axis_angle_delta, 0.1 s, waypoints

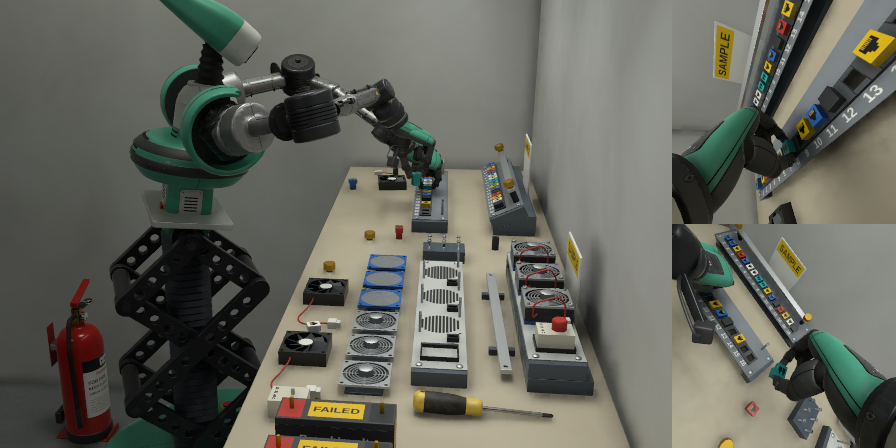R 498 -219 1013, 1 0 -100, 100 0 1, 8, tips 15 32 124, 16 64 125, 7 45 62, -10 42 56, -22 42 51. L 634 14 909, 23 44 -87, -91 40 -4, 8, tips 14 -30 124, 15 -61 125, 7 -45 63, -10 -43 56, -22 -42 51. Base. Camera -261 -1990 1509, 29 91 -31, 95 -30 -1

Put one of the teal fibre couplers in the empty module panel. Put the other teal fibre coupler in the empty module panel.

right position: 0.2 0.0 -0.1; rotation: -0.11 0.99 0.02 0.1; gripper: 0.0; thumb: 0.2 1.9 -0.7; index: 0.3 -1.8 -0.6; middle: 0.0 0.0 0.0; ring: 0.0 0.0 0.0; little: 0.1 -0.1 0.1
left position: 0.0 0.2 -2.2; rotation: 0.15 0.99 0.01 0.6; gripper: 0.0; thumb: 0.6 -3.6 -1.7; index: 0.8 3.7 -2.0; middle: 0.0 0.1 0.0; ring: 0.0 0.0 0.0; little: 0.0 -0.1 0.0
base: 0.0 0.0 0.0
